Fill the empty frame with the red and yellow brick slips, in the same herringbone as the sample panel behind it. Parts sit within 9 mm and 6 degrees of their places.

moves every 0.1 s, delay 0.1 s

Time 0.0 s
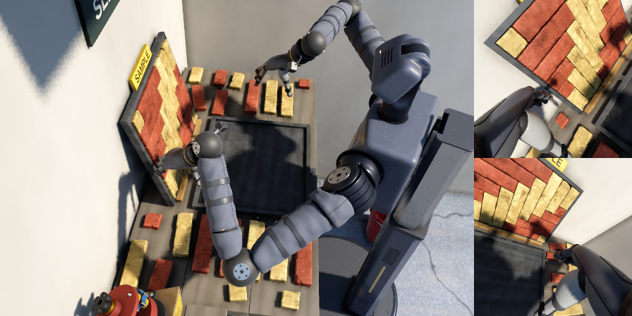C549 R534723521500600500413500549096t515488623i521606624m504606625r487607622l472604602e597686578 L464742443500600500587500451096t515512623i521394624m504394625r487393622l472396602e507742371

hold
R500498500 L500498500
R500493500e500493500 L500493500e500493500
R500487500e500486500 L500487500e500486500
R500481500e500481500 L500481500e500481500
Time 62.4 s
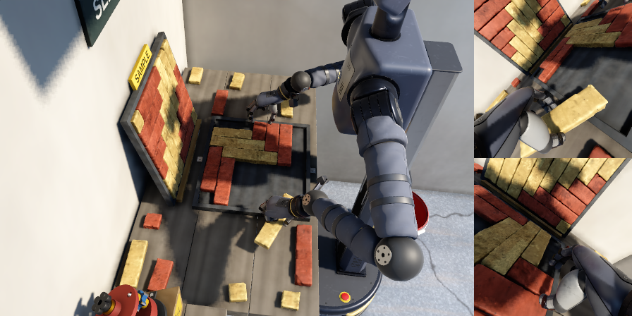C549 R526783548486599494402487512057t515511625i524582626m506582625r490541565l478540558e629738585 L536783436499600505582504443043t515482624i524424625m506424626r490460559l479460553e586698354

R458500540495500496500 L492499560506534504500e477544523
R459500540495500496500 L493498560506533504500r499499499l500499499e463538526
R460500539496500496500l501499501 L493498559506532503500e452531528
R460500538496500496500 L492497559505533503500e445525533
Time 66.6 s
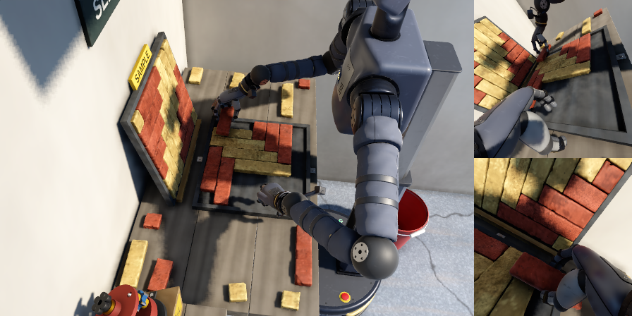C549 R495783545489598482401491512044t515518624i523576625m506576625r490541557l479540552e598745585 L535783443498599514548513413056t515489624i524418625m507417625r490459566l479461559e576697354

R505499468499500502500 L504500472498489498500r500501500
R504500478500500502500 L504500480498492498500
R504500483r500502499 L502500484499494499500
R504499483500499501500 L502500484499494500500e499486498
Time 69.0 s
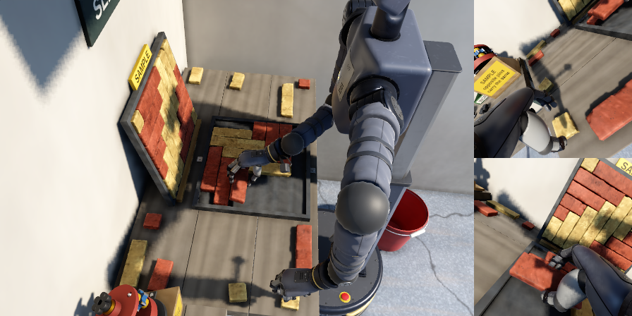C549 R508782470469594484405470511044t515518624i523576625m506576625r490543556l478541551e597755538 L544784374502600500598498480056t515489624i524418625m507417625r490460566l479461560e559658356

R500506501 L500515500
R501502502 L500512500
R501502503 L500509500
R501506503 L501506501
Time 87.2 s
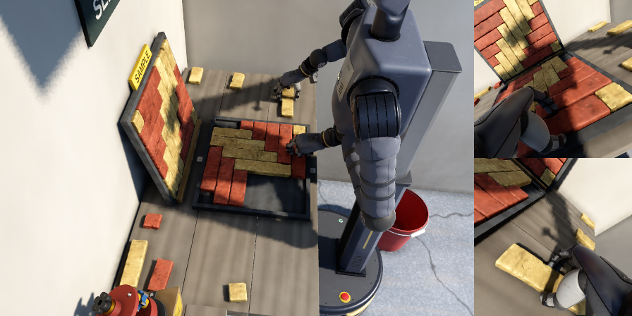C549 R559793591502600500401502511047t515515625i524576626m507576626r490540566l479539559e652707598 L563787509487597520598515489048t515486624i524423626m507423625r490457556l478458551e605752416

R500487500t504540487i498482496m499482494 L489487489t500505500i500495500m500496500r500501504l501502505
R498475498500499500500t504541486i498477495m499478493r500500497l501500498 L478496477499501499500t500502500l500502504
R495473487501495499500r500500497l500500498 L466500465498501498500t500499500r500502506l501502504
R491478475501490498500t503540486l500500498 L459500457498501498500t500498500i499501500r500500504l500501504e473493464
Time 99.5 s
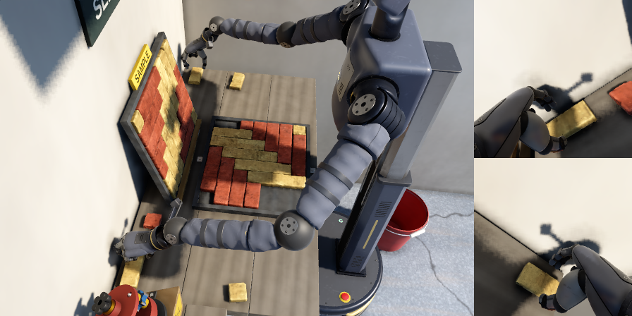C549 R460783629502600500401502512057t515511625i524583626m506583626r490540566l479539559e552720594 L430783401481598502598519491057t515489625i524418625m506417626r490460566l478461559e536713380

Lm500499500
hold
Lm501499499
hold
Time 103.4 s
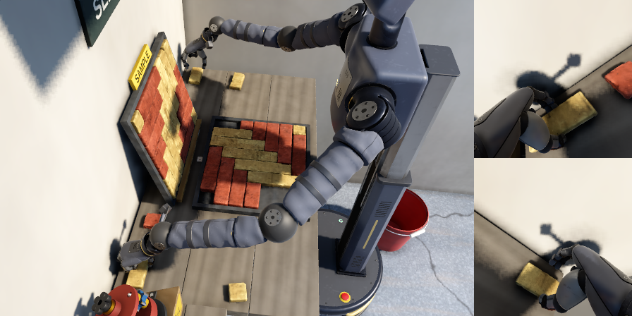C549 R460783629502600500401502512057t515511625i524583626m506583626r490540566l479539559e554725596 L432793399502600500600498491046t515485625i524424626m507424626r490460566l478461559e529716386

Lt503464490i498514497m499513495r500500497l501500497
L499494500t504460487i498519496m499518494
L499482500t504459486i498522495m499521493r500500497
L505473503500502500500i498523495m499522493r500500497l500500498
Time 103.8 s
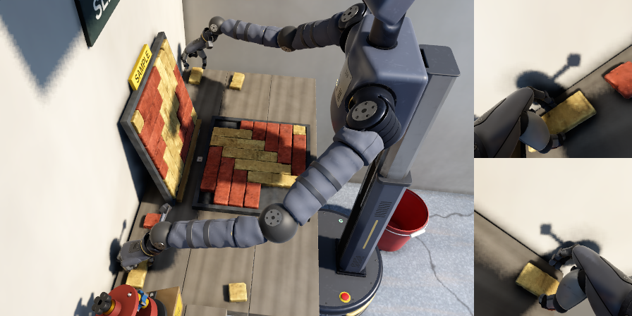C549 R459783629502600500401502512057t515511625i524583626m506583626r490540566l479539559e554725596 L432792399503600500600497491044t515482624i523423625m506423625r490460563l479461557e529716386

L519474510501507501500l501500498
L535480519502513502500r500500497l500499498
L548490526503519502500m500521493l500499498
L556496531504523502500e531488470
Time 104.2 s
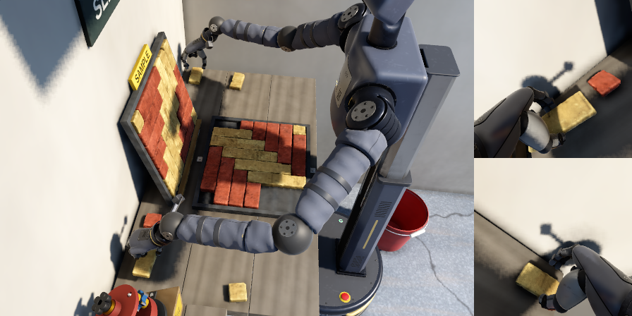C549 R459783629502600500401503512057t515511625i524583626m506583626r490540566l479539559e554725596 L442783405501600501597500478043t515483625i523424625m506424625r490460560l479460554e536711376

L559500533504524502500r500499497l500499498e529487474
L559500533504523502500
L559500533504523502500
L559499533504524502500t503459485r499499499l500499499
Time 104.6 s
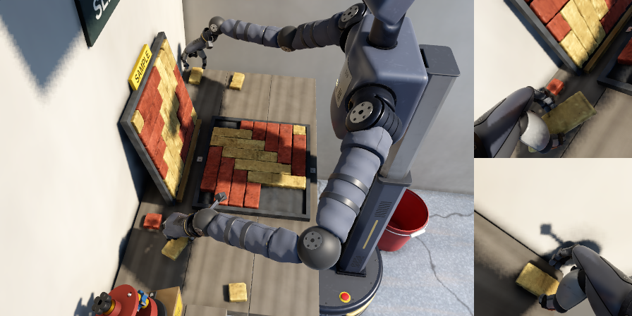C549 R459783629502600500401502512057t515511625i524583626m506583626r490540566l479539559e554725596 L463783417499600505586504450043t515483625i523424625m506424625r490459558l479459552e549707364

L559499533504524502500
L558499533504524502500
L558500533504523502500r500499499
L559500533503523502500
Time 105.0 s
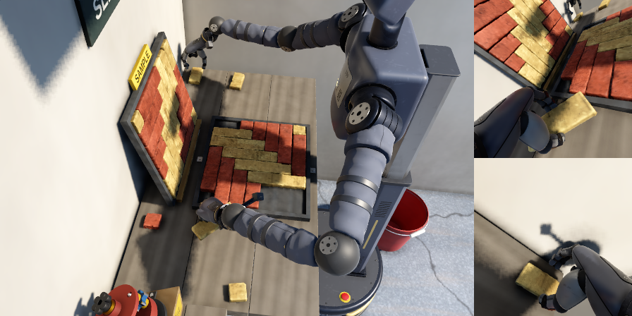C549 R460783629502600500401502512057t515511625i524583626m506583626r490540566l479539559e554725596 L488783431498599511564510424043t514483624i523424625m506424625r490458557l478458551e557703359

L559500533503524502500
L558499534504524502500
L558499533504523502500
L558498533504523502500e500506502
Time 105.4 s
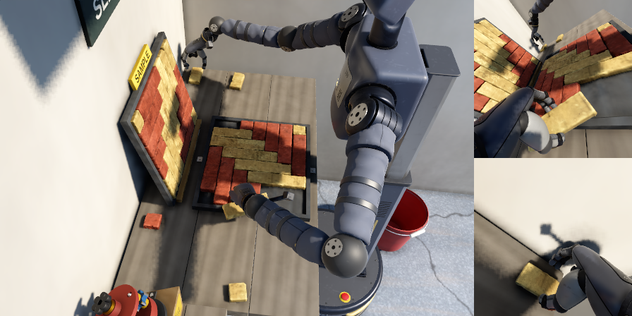C549 R460783629502600500401502512057t515511625i524583626m506583626r490540566l479539559e554725596 L516783448499599517529516406043t514483624i523424625m506424625r490458556l478458551e561702358

L558498533504523502500e496509505
L553497531503522502500
L543497525502518502500
L530498517502512501500
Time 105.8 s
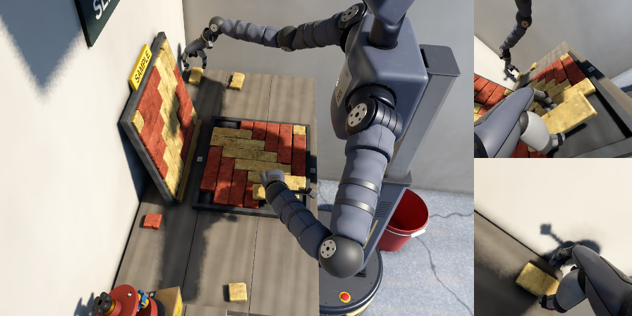C549 R460783629502600500401502512057t515511625i524583626m506583626r490540566l479539559e554725596 L540782461502598521497521402043t514483624i523424625m506424625r490458556l478458551e560706359

L514499508501506500500
L504499502
hold
hold
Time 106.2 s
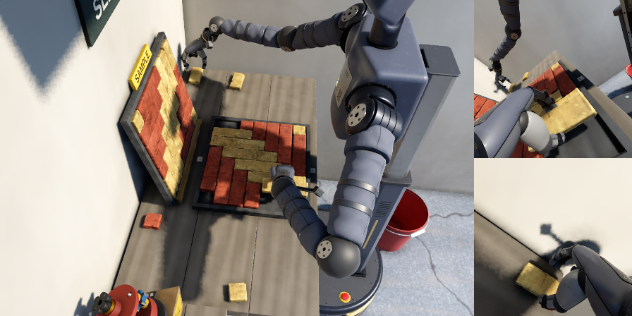C549 R460783629502600500401502512057t515511625i524583626m506583626r490540566l479539559e554725596 L546782464503598522489522403043t514483624i523424625m506424625r490458556l478458551e559709361

R501508500 L500504500
R501516500 L500509499501499500500
R500518499 L500509500
R499515499 L500506500
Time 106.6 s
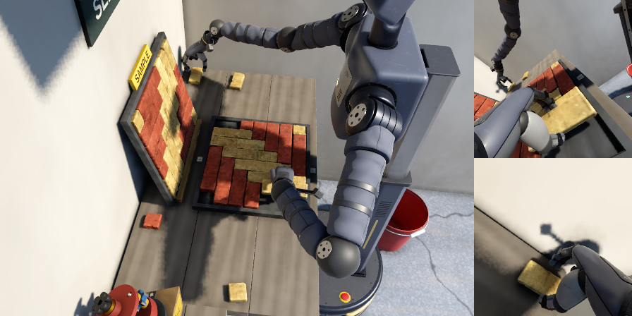C549 R460787629503600500401503512057t515511625i524583626m506583626r490540566l479539559e553726595 L545784464503597523489523403043t514483624i523424625m506424625r490458556l478458551e559710361

R500512500 L498503500
R500509500 L497502500
R500507500 L498506500
R500505500 L499510501
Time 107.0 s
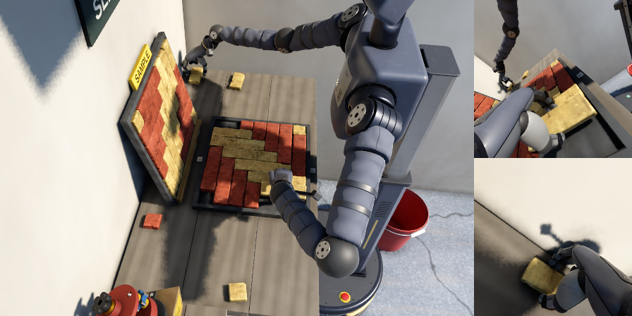C549 R460792629502600499401502512057t515511625i524583626m506583626r490540566l479539559e551725593 L545786464503597523489523403043t514483624i523424625m506424625r490458556l478458551e559711362

L501509502
R500501501 L501504503
hold
L500499501
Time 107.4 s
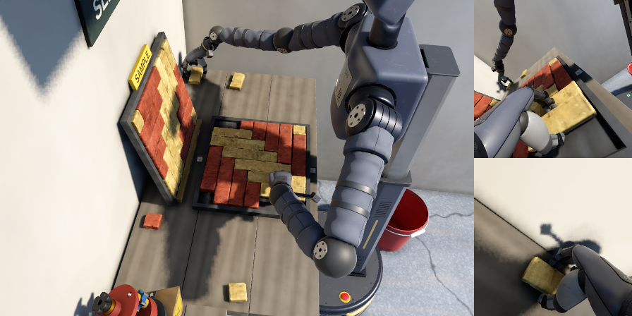C549 R460793629502600500401502512057t515511625i524583626m506583626r490540566l479539559e550725593 L545790465503597523490523403043t514483624i523424625m506424625r490458556l478458551e558714363

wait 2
Rt500508500i500492500m500491500 Lt502478495i499511498m500511497
Rt500512500i500488500m500487500 Lt501500500i500501500m500501500
Ri500488500 L500497500t500501500i500498500m500499500
Rt500500499i500499500m500498499 L500495500t500502500i500497500m500497500
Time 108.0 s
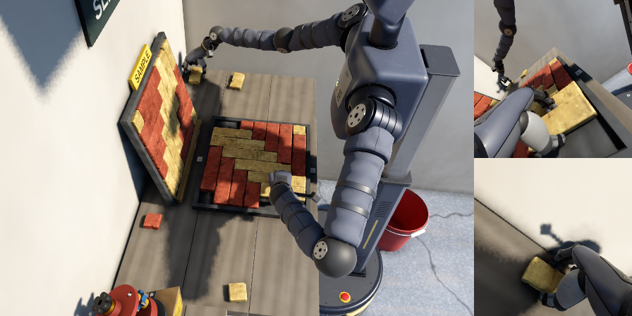C549 R459793629502600500401502512046t515515625i524576626m506576627r490540566l479539559e550725593 L545790465503597523490523403046t514486624i524424625m507424626r490458556l478458551e558714363

R501500500t501517497i499494499m500493497r500500499l500500499 L500488500t500502500i500496500m500496500
R501498500t503533491i498487496m500486494r500500497l500500497 L498482499t500508500i500493500m500492500r500501502l500501501
R500487500t504543486i498481495m499481493l501500497 L487485492499494499500t501505500i500496500m500496500r500503503l501502505
R501475498500498500500i498480495r500500497 L472493484498487498500t501502500r500502506l500501503
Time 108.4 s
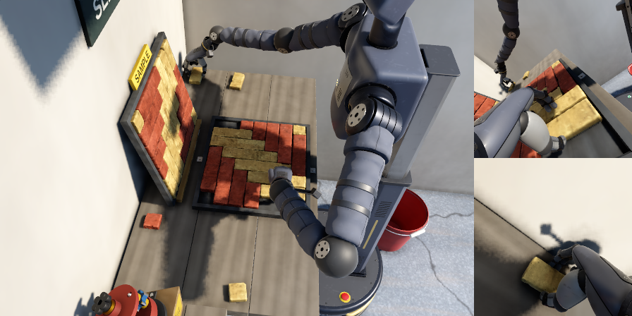C549 R460793629503600500401503512044t515516624i524575625m507576625r490540564l479539558e550725593 L544784465502597523490523403057t514490625i524418625m507418626r490458557l478458552e559711362

R506473487500492500500t504542486i498478495m499479493r500500497l501501497 L458498478497481498500t501498500l501502505
R511479473500485500500 L448499475497477498500r500500503l500501504
R517489460500478500500r500500497 L442500475496475497500r500500502
R521495452500473500500r500500497l500500498 L440500478496474497500t500499500r500500502
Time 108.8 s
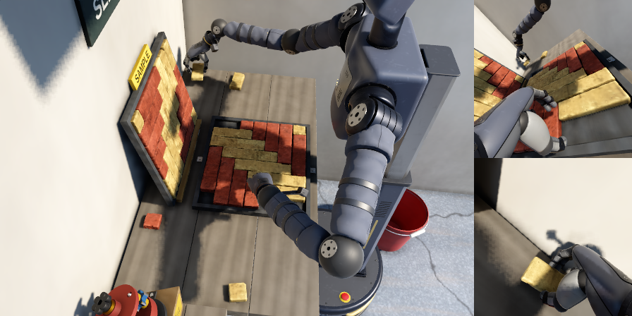C549 R463783622502600501400502496044t515517624i524575626m506575625r490540561l479540555e558728596 L524783455500598519520519404057t515490624i524418625m507417626r490460562l478461558e560706359

R523500449499471500500 L439500481496475498500r500500502l501500501
R523500448499470500500r500501497l500500498 L439500482496475498500r500500502l501500501
R523500448499470500500 L438500484496474498500r500500502
R523500448499470500500 L438500486496474498500
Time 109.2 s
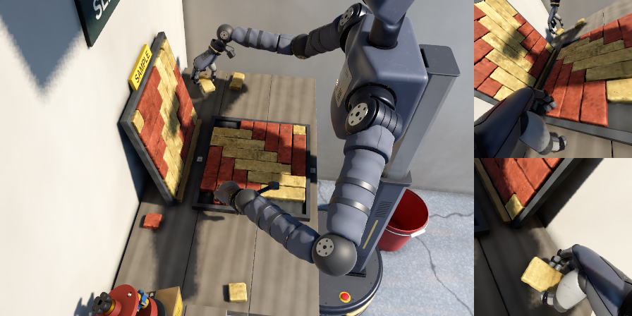C549 R473783600502600502411502455044t515517624i524575626m506575625r490541558l479540552e569734598 L498783447499599513555512417056t515489624i524418625m507417626r490460565l479461559e557708361

R523500448499470499500r499501499l500501499 L437500488496475498500e479516518
R523500447499470499500 L437500489496475498500
R523500447499470500500 L436499491496475498500
R523500448499470500500t503542485r500502499l500501499 L437500493496474497500
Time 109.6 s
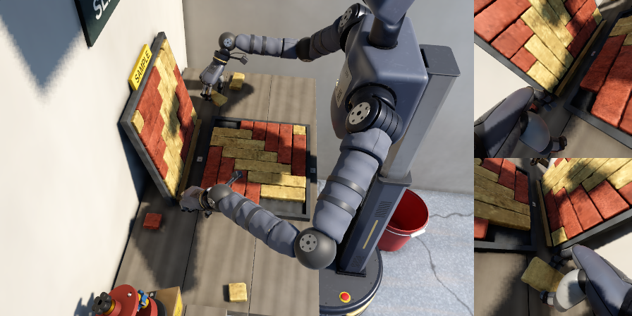C549 R483783578501600502438503421044t515517624i524575626m506575625r490542556l478541551e573737597 L471783441499600507582505443056t515489624i524418625m507417626r490460566l479461559e548714368

R523499448499471500500 L436500494496474498500
R522499449499472499500 L438500495495476498500
R518500457500476499500 L448500497496480498500
R513499468500481500500 L462500498497485499500
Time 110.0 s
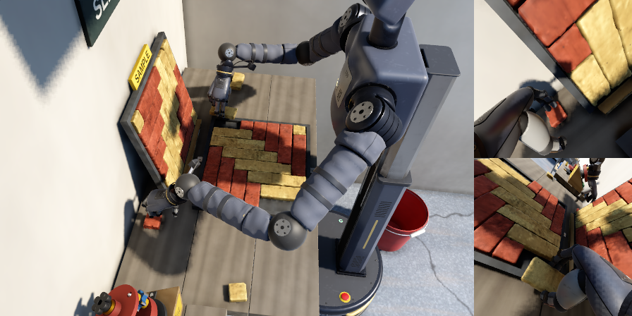C549 R492783559500600502471503404044t515517624i524575626m506576626r490543556l478542551e572739594 L447783438501600503596499473056t515489624i524418625m507417626r490460566l479461559e535721384

R508498483499490500500 L480501499498491500500
R503498494 L494500500
hold
R500499500500500500500
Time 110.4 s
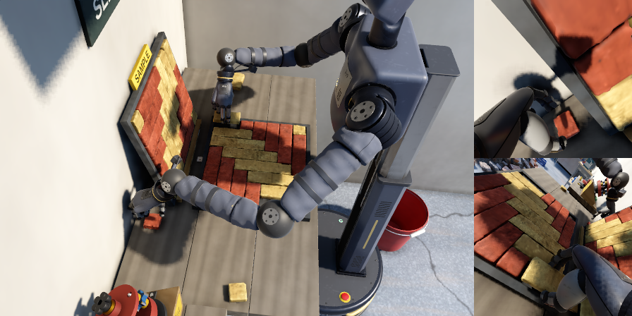C549 R495783550500600502488502401044t515517624i524575626m506576626r490543556l478542550e570740592 L437783438503600501599498488056t515489624i524418625m507417626r490460566l479461559e528722393

R500501500 L500501500
R500506500 L500508500499501500500
R500511500 L500515500
R500510500 L501518501e499503505
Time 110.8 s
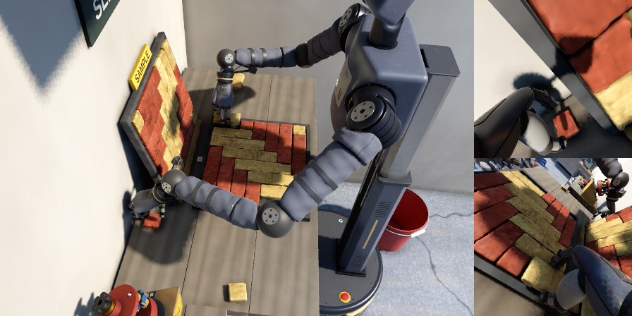C549 R495784550500600502488502401044t515517624i524575626m506576626r490543556l478542550e570740591 L437785438502600500599498487056t515489624i524418625m507417626r490460566l479461559e528723393

R500506500 L501516501
R501503498 L500512500
R503502496499499500500 L501510500
R503502498496499501500 L501507500
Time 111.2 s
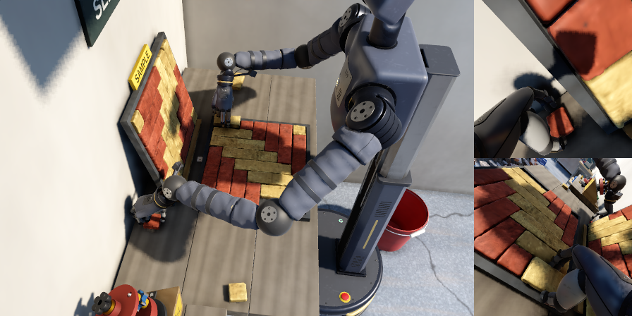C549 R495787550500600502488502401044t515517624i524575626m506576626r490543556l478542550e571741591 L436791438502600500599498487056t515489624i524418625m507417626r490460566l479461559e528724395

R502503501493500501500 L500504500
R501503503491500501500 L500502500
R501503503491500501500
Rt505541485i498478494 L500501500
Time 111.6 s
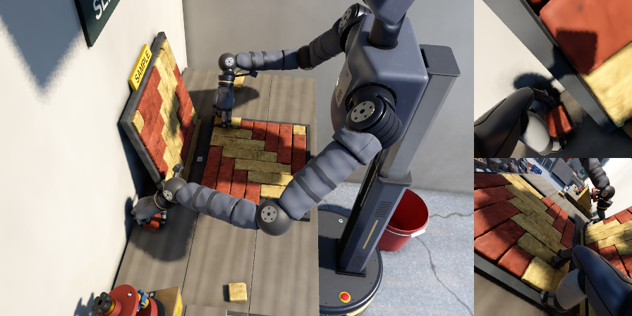C549 R496788550499600491489491401044t515517624i524575626m506576626r490543556l478542550e573742590 L437793438502600500599498487056t515489624i524418625m507417626r490460566l479461559e528725396

R500501500
R500500500500500500500
hold
R500501500t503532491i498483496m499484495 Lt500496500i500504500m500505500
R500500500t501511498i499494499m500494498 Lt500488500i500512500m500512500
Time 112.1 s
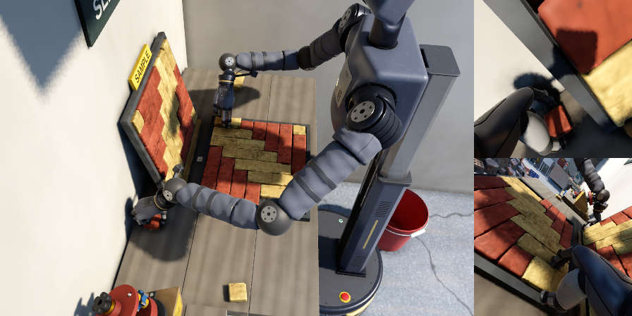C549 R496788550498599488489488401044t516517624i524575626m506576626r490543556l478542550e573743590 L437793438502600500599498487056t515489624i524418625m507417626r490460566l479461559e528725396

Rt500499500i500501500m500501500 Li500512500m500512500
R500498500t500498500i500502500m500502500 Lt500498500i500501500m500501500
R500495500t500498500i500504500m500504500 Lt501482497i499505499m499505497r500499498l500500499
R500488500t500497500i500504500m500504500 Lt503466491i498512497m499512495r500500497l500500497
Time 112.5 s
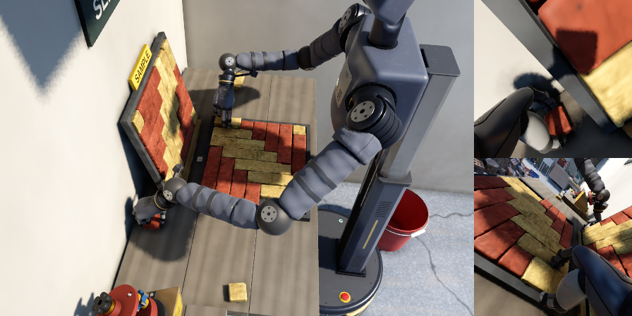C549 R496788550498599488489488401048t516514624i524577626m506577626r490543556l478542550e573743590 L436793438502600500599498487046t515486625i524425626m507425626r490460566l479461559e528725396

R500482501500501500500t500495500i500505500m500505500r500498504l500499503 L501498500t504459486i498518495m499518493
R502486510500507499500t500497500 L501486500t504462487i498519495r500500497
R503495521501514499500r500498507l501498506 L503475500t504460486i498523494m499523492r500500497l501499498
R505500531501520498500t500501500r500500504l501499503 L515473503500500502500l501499498
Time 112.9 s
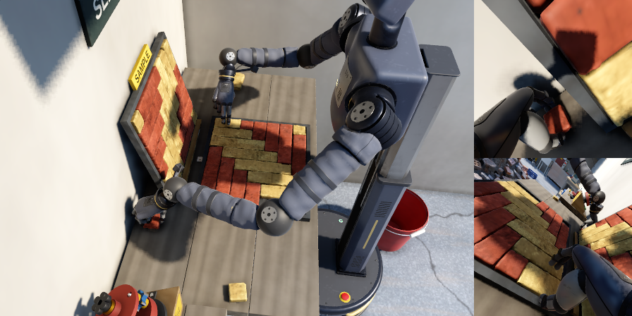C549 R496783551498599488485488402057t516510624i524582626m506582626r490542558l478541553e574741592 L437791438503600500599497487044t515482624i523423625m506423625r490460563l479461557e528724395

R506500537501525498500r500500503l500500502 L532480506500500503500m500522493r500500497l501499498
R507499540502527498500r500500502l500500502 L548489507501500503500t503460486l500500498
R507499540502527498500r500500502 L558496508501499504500
R506500540502527498500r500500502 L563500510501499504500r500499498l500500498e533503472
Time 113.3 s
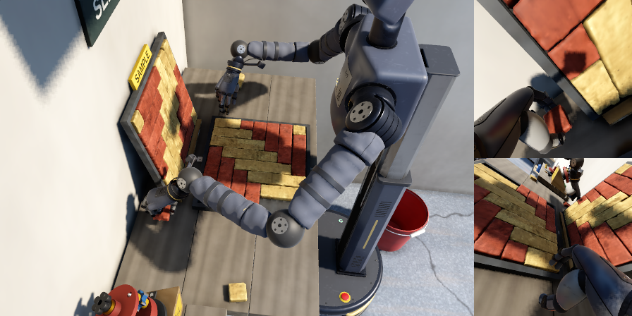C549 R498783564498600490456491411057t516511624i524582626m506583626r490541563l478540556e586740598 L446783439499600500599501487043t515482624i523424625m506424625r490460560l479460554e536724385

R506500539502527498500r500500502l500500502 L563500511501500504500
R506500540502527498500 L563500511500500504500
R506500540502527498500r500499501 L563501511500500504500r500499499l500499499
R505500540502527498500e519499500 L563501511501500504500
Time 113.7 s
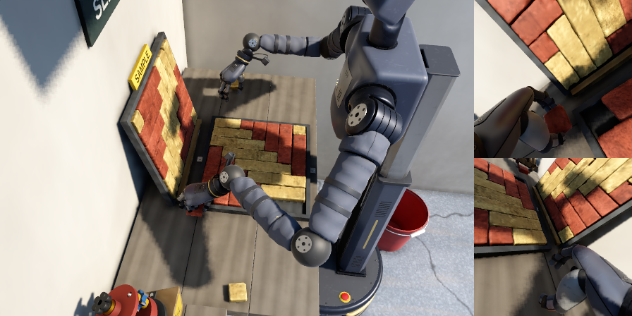C549 R501783584498600494421495439057t516511624i524582626m506583626r490541565l478540559e598738603 L476783444492600500599508488043t515482624i523424625m507424625r490459558l479460552e550725375

R505500539502527498500l501499501 L563500510501500504500
R506500539502528498500 L563500510501500504500r499499499l500499499e528503491
R506500540502528498500 L563500511501500504500e528505494
R505501540502527498500 L562499510500500504500e529508497
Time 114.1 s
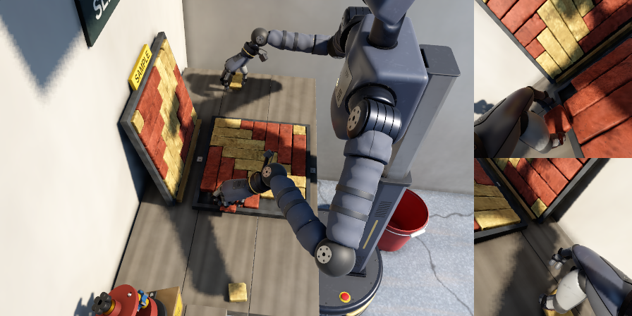C549 R503783602500600497403499476057t516511624i524582626m506583626r490540566l479539560e605737603 L503783449485599502598515488043t515482624i523424625m507424625r490458557l478459552e563727370

R505501539502526498500 L560498510500500504500e530509500
R505500532502522498500 L550498508500500504500e526508502
R503500524501516499500 L537498506500500503500
R501500512501509499500 L520499504
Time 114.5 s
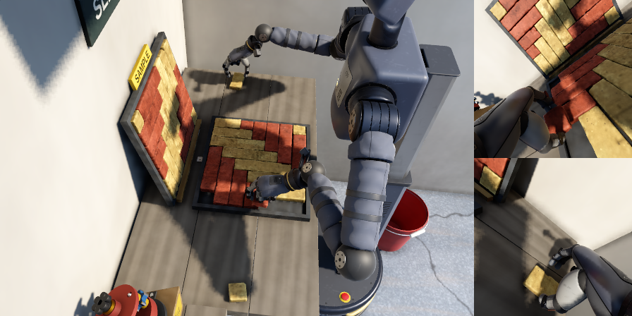C549 R506783618502600499401502513057t516511624i524582626m506583626r490540566l479539560e607738601 L527782453478598502597522489043t515482624i523424625m507424625r490458556l478458551e576730369

R500500504
hold
hold
L500500499
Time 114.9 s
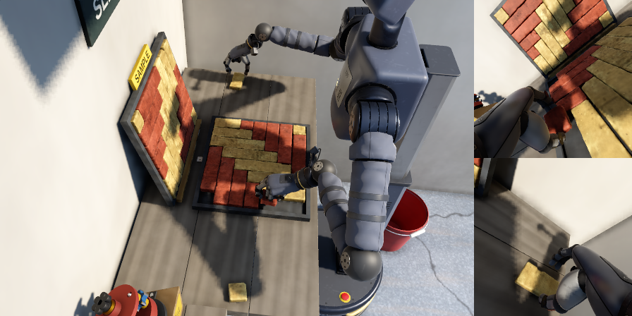C549 R506783621502600500402502521057t516511624i524582626m506583626r490540566l479539560e606739601 L532781454477597502597523489043t515482624i523424625m507424625r490458556l478458551e579732370

hold
hold
R500499499
hold
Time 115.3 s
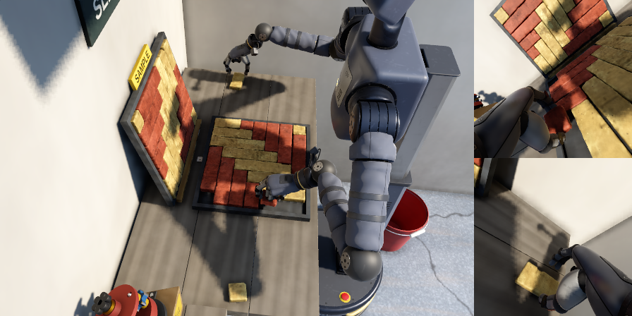C549 R506783621502600500402502521057t516511624i524582626m506583626r490540566l479539560e606739601 L532781454477597502597523489043t515482624i523424625m507424625r490458556l478458551e579731369

hold
hold
R500508500 L500505500
R500517500 L500510501
R500519500 L501510501
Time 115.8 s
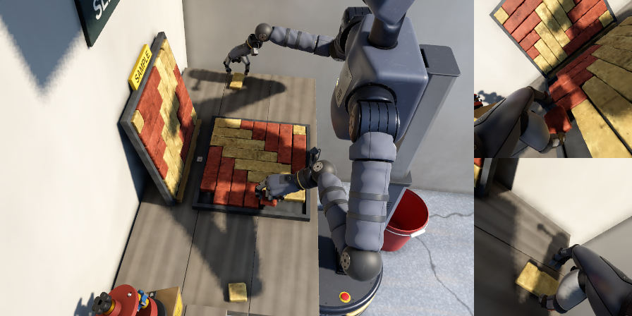C549 R506784621502600500402502521057t516511624i524582626m506583626r490540566l479539560e606739601 L532782454477597502597523489043t515482624i523424625m507424625r490458556l478458551e579731370

R500516501 L501507500
R500512500 L501504501
R500510499 L500503503
R500507500 L500507502
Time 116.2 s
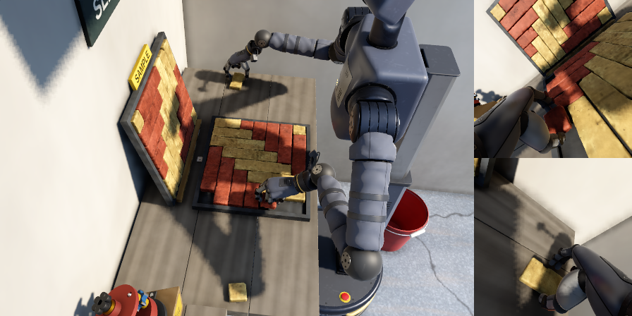C549 R506791621503600500402503521057t516511624i524582626m506583626r490540566l479539560e606741599 L533786454477597502597523489043t515482624i523424625m507424625r490458556l478458551e580732370

R500504500 L500510501
R500502500 L499509501
L497505500
L497501500
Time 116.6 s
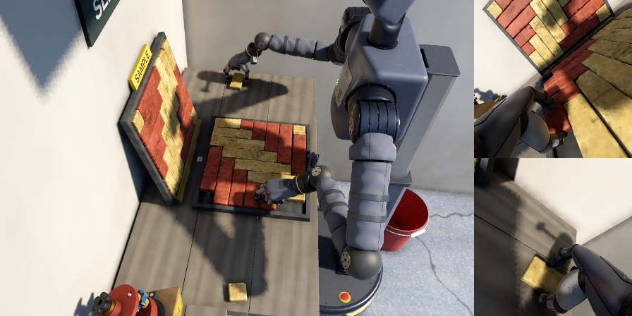C549 R506793621502600500402502521057t516511624i524582626m506583626r490540566l479539560e606741598 L532789455477597502597523489043t515482624i523424625m507424625r490458556l478458551e580734371

hold
R500500500
hold
Rt499504500i500496500m500495500 Lt501468491i499516497m499516495r500499500
Rt499512500i500488500m500488500 Lt500489498i500506499m500506499
